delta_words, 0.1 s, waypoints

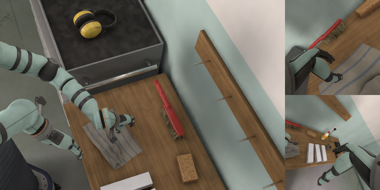R -161 1030 392, 0 100 0, 92 0 -38, 81, tips 13 -10 103, 18 89 104, 3 90 105. L 20 1383 626, 0 100 0, -82 0 -58, 46, tips 13 -10 104, 18 -69 105, 4 -69 106. Camera 2244, 6 87 50, 100 -7 0

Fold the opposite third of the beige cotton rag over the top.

R right 0 tipaway 0 L right 3 down 24 away 1 cw 1 close 1t500500500i500500500
